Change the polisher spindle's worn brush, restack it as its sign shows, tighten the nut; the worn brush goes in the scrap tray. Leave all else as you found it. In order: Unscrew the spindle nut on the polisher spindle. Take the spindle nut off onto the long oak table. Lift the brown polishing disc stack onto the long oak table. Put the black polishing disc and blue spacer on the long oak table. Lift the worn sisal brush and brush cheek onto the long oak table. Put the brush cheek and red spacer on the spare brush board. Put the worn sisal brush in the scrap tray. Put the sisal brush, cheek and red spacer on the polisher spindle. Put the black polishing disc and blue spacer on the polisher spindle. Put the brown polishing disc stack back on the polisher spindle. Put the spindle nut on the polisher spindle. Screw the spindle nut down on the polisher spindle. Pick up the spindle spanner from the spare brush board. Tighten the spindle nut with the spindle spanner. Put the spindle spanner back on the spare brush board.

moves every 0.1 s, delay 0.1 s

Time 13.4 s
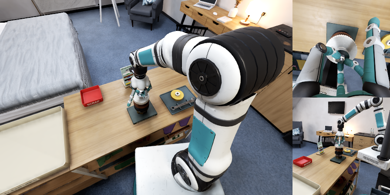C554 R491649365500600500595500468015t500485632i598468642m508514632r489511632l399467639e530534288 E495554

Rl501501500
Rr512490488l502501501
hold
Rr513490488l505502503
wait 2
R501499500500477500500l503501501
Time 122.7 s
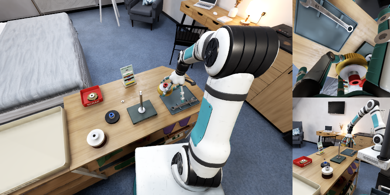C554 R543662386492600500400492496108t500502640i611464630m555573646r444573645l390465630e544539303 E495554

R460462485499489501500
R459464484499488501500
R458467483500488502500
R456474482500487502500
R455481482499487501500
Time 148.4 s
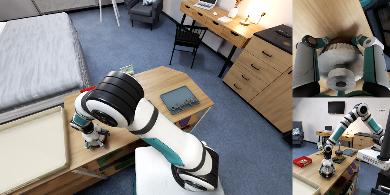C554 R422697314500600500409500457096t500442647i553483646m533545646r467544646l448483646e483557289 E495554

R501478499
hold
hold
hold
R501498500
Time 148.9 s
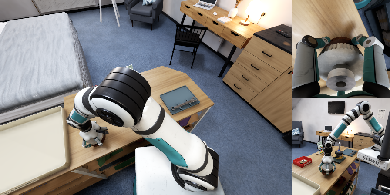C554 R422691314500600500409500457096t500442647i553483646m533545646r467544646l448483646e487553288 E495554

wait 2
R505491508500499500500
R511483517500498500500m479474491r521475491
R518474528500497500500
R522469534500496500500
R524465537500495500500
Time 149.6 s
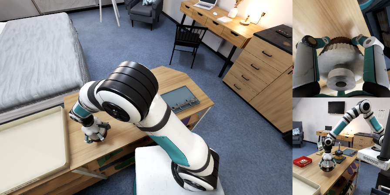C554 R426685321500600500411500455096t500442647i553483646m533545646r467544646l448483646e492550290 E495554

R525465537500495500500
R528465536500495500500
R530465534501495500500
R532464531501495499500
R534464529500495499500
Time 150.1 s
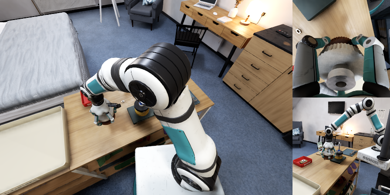C554 R439667340499600500415499447096t500442647i553483646m533545646r467544646l448483646e506542292 E495554

R536465527500495500500
R538465525500495500500t500523495m478474491r522475492l532509491
R539465522501495499500
R541465520501495499500
R543467518500495500500
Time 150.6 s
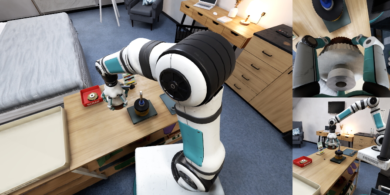C554 R458648355499600500421499439096t500443646i553483646m533545646r467544646l448483646e520536289 E495554

R546470517500494500500
R549478516500494499500
R549485513500495499500
R540492509500496500500
R529496505501497500500
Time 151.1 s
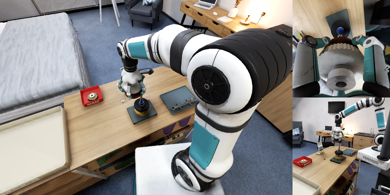C554 R483636364500600499427499431096t500443646i553483646m533545646r467544646l448483646e531532283 E495554

R516498502
R506499500500499499500
hold
hold
R501498499
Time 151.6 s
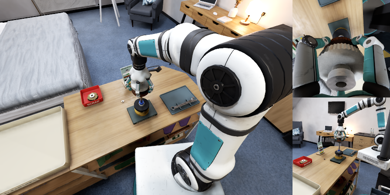C554 R490635365500600500430500429096t500443646i553483646m533545646r467544646l448483646e533532282 E495554

hold
Rm477475491r523475492
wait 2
R502504499500501500500
R502510498
R502515498
R501517499501500500500
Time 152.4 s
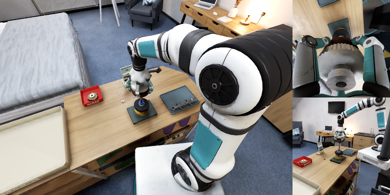C554 R491637365500600500429500430096t500443646i553483646m532545646r467545646l448483646e533532283 E495554

R501518499
R501518499
R502518499r524476491
R501519499
R501519499
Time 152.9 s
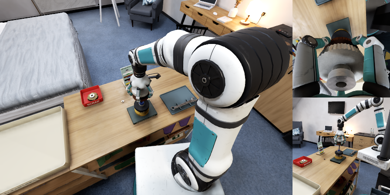C554 R491648365500600500429500430096t500443646i553483646m532545646r467545646l448483646e531533287 E495554

R501518499
R501518499
R501518499
R501517499
R501516499
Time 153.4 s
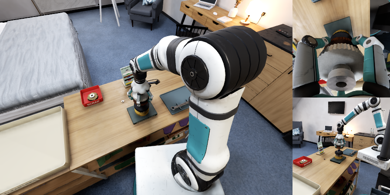C554 R491659365500600500429500430096t500443646i553483646m532545646r467545646l448483646e528535292 E495554

R501513499
R501511499
hold
R501501499
hold
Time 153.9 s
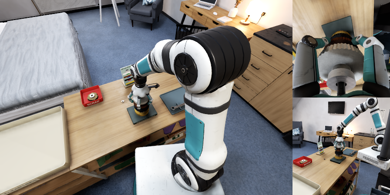C554 R491666365500600500429500430096t500443646i553483646m532545646r467545646l448483646e526537296 E495554

hold
R501499499t500518497i477506497m481479496r519479496l523506497
Rt500506502i499499502m489489500r512490500l501499502
Rt500487504i528490501m504508504r499506504l471490501
Rt500473501i546485491m517523501r485522501l453485492
R502500499t500471498i547485486m517523499r480527498l449484483
Rt500483497i534489482l467490482
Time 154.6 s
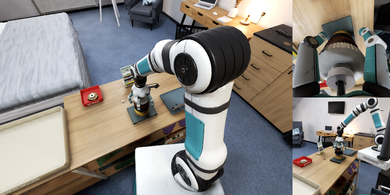C554 R490666365500600500429500430131t500423650i586472645m542559650r460558650l413471646e526537296 E495554

Rt500492498m507509497r492510497l484495488
Ri509497492m504506498l495499496
Rt500497499l497499498
Rt500499500l496499496
R501493499t500506500m498497500r502497500l496499496
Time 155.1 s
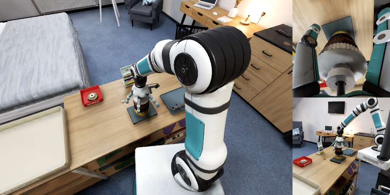C554 R491666365500600500429500430158t500410646i612463629m552572647r447572647l390465632e526537296 E495554

R501481499t500510500i501500500m496494500r504494500l497499497
R501465499t500512500m494492500r506492500
R501452499t500510500m494492500r506492500
R497453502500499500500t500507500m494492500r506492500
R490464506499496500500t500505500m494492500r506492500
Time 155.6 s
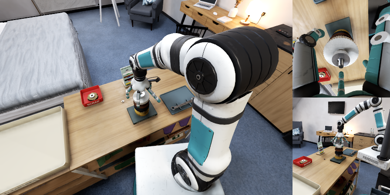C554 R490650365500600501429501430137t500424647i613463629m545562647r455562647l387464629e530534289 E495554

R478480513499493500500t500505500m494491500r506491500
R466495521500489500500t500506500m494491500r506491500
R458506526500486500500t500507500m494491500r507491500
R455510528500485500500t500507500m493491500r507491500
R459512525500486501500t500507500m493491500r507491500
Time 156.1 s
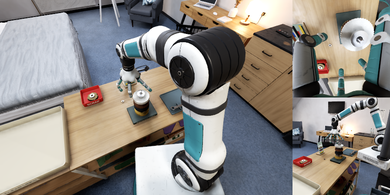C554 R474645375501600500443500418110t500434647i613463629m536549647r464549647l387464629e524537295 E495554

R468514519501489501500t500508500m493491500r507491500
R478516514501492501500t500508500m493491500r507491500
R483517510501494501500t500508500m493491496r507490496
R486525508500495501500t500509500m493490492r507490492
R488539507500496501500t500510500m494491490r506491489
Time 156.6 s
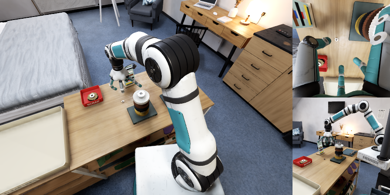C554 R459654384500600500458500409078t500446647i613463629m525535645r475535645l387464629e513547308 E495554

R491551506500497500500t500510498m494492490r506492490
R493555504501498500500t500511494m494492493r506492493
R494556503501498501500t500511490m494492496r506491497
R495555502501498501500t500511488m495493499r505493499
R496548502501498501500t500510492
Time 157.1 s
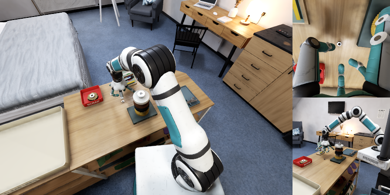C554 R454682388500600500463500407044t500464639i613463629m516522633r484521633l387464629e504559318 E495554

R496536502t500509496m498497500
R498521501500499500500t500507499
R500508500t500506500
Rt500496500i499500501m498497498r502497498l501500501
Rt500502500i499500500m500500499r500499500l500499500
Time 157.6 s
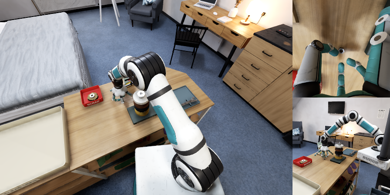C554 R453696388500600500465500406030t500476633i613463629m513518633r487518633l387464629e499569324 E495554

Rm500501500r500501500
Ri501500499m501501501r499501501
Ri502499498l500501500
Ri502499498
Ri504499496
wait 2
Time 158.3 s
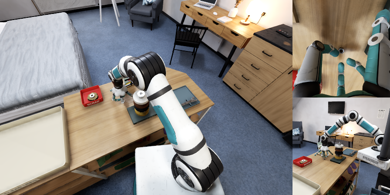C554 R453696388500600500465500406029t500477633i610464632m513518633r487518633l387464629e499569324 E495554

R501502499500493500500
R502506499500486500500
R502509499500483501500
R502510499501483501500
R502513499501488500500
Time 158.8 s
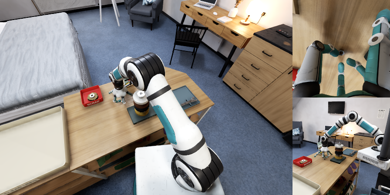C554 R453699388500600500484500401029t500477633i610464632m513518633r487518633l387464629e499570325 E495554

R501515499500495500500
R501514499500499500500
R501510500
R501505499
hold
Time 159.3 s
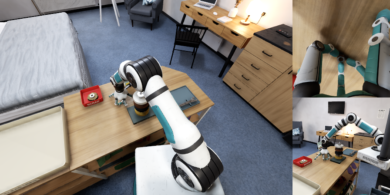C554 R453706388500600500492500400029t500477633i610464632m513518633r487518633l387464629e498574327 E495554

hold
hold
Rt500504500i503499497m498497500r502497500
Rt500505500m497496500r503496500
Rt500505500m497496500r503496500
Rt500505500i502499498m497496500r503496500
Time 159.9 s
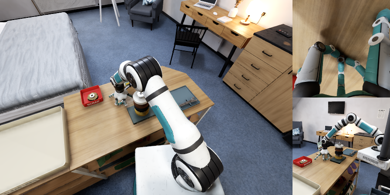C554 R453706388500600500492500400022t500481633i611464631m511515633r489515633l387464629e497574327 E495554

Rt500505500m497496500r503496500
Rt500500499m497496499r501500499
Rt500503497m498498497r502498497l501500501
Rt500506495i499501501m497497496r503496496l505501504
Rt500506496i495502505l506502505
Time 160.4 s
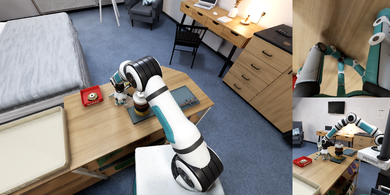C554 R453706388500600500492500400017t500483633i611464631m509513633r490514633l388464629e497574327 E495554

Ri493502506l506502505
R501497499i493502506m498497498l506502505
R501495499i494502505l506502505
R501492499i495502504l506502504
R501489499l506502504
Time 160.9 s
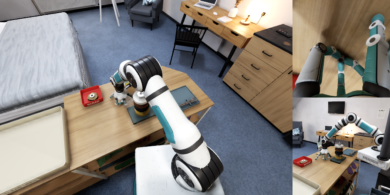C554 R453705388500600500492500400016t500484632i603467638m509513632r490514633l397467637e498574327 E495554

R501486500i498501501l507502504
R501484500l507502504
R501486499i499500500l507502504
Ri496501502l506502503
Ri494502503l505502503
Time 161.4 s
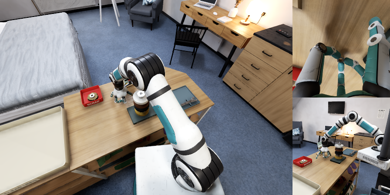C554 R453699388500600500491500400016t500484632i598468640m509513632r490514633l408470643e499570325 E495554

hold
Rt500504497i494502503
Ri495502503
hold
hold
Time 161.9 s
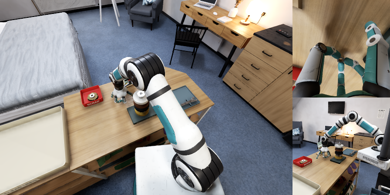C554 R453699388500600500492500400016t500484632i591471645m509513632r490514633l411471645e499570325 E495554

R504487497500499500500t500507496i500499500m497495496r504494496l499499499
R508474495500498500500t500509494i500499499m495493494r505492494
R513460492500497500500
R517451489500496500500r506492494
R518446489500496500500t500509493l501500500
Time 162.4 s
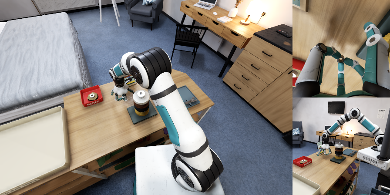C554 R457687386500600500495500400015t500485632i589471645m509512632r490513632l410470645e503563321 E495554

R518446489499495500500t500510492i500501501m494492493r507491492
R521448488499495500500t500512491m493491492r507490491
R524450485500494500500r508489491
R528453482500493500500i499500500
R532456480499492499500
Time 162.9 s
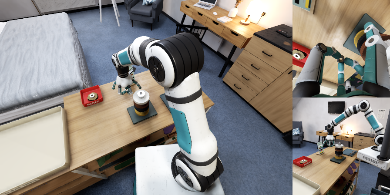C554 R468659379499600501505501400015t500485632i590471645m509512632r490513632l411471645e515546307 E495554

R536460478499491499500
R537464477500490500500
R537473477500491500500
R535483479499492499500
R525496485499494499500
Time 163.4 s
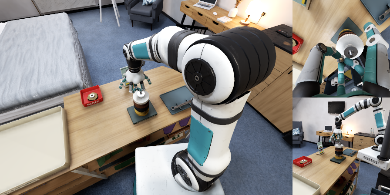C554 R486641368499600501521501402015t500485632i589471645m509512632r490513632l411471645e529534289 E495554

R513505492
R505506497500499500500t500511492m493492493r507490492l500501501
Rt500508494i499500500m494494495r505492494
hold
hold
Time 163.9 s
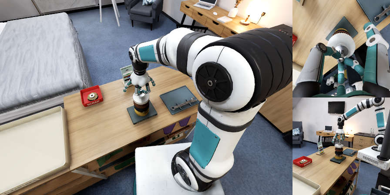C554 R491643365500600500525500403015t500485632i588471645m509512632r490513632l411471645e532533284 E495554

Ri501500500
hold
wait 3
R502502499
R502506499
R502508499
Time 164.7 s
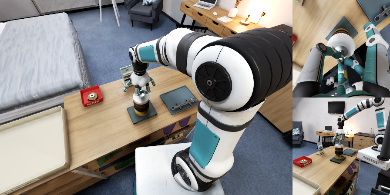C554 R491643365500600500525500403015t500485632i589471645m509512632r490513632l411471646e532533285 E495554

R501506499
R501503499
hold
hold
hold
R501501499t500508495m495495496r506493495
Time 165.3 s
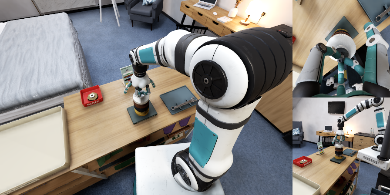C554 R491646365500600500525500403015t500485632i589471645m509512632r490513632l411471646e531533286 E495554

R501504499t500507495m496495496r505494495
R501505499m496496496
R501504500t500506496
Rr504494496
R501500499500504500500
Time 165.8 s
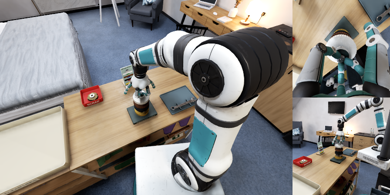C554 R491648365500600500525500403015t500485632i589471645m509513632r490513632l411471646e531533287 E495554

R501500499500523500500m496495496r505494495
R501500499500542500500t500508495r505493495
R501500499500552500500
R501500500500554500500
R501500500500554500500t500507495
